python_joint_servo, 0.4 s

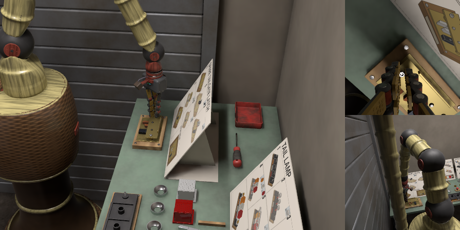R joints -10 18 40 98 0 23 -37, 511 85 64, 0 0 -100, 73 -68 0, 7. Torso joints 260. Base. Camera 646 -1298 1078, -4 80 -59, 100 5 0
arm.servo_j([-0.174, 0.310, 0.705, 1.716, -0.004, 0.405, -0.645])
arm.gripper.move(0.007)
torso.move(0.260)
base.move(0.000, 0.000, 0.000)

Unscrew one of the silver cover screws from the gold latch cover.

arm.servo_j([-0.175, 0.307, 0.707, 1.716, 0.003, 0.402, -1.568])
arm.gripper.move(0.005)
